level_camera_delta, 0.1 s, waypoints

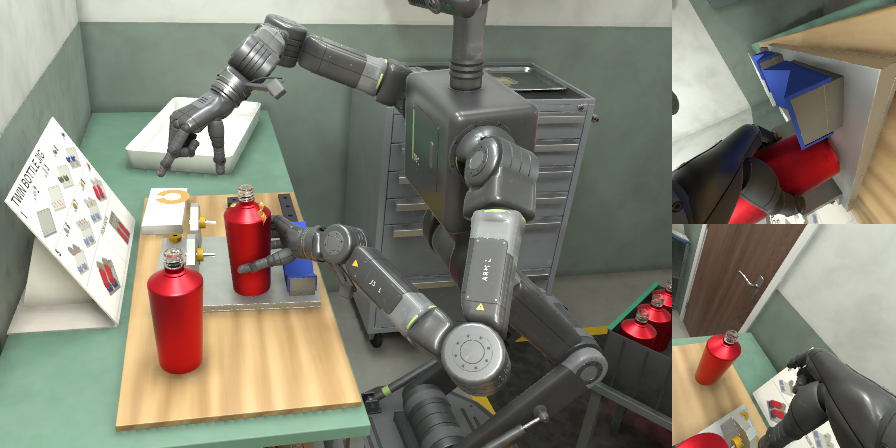R -230 471 1087, -16 98 -13, -74 -21 -64, 72, tips 15 -12 123, 15 106 124, 6 44 74, -9 40 66, -21 39 60. L -141 661 1117, -94 34 -8, 7 -4 -100, 69, tips 16 -4 125, 21 -91 128, 4 -87 126, -13 -90 121, -28 -104 102. Base. Camera 762, 2 46 89, 100 -5 0

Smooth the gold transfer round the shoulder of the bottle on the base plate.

R500501500499498501499t500500501i500500500m500500499r500500500l500500500 L500499501500500500486t499451491i499523500m500521495r500500500l500501500 B500500500
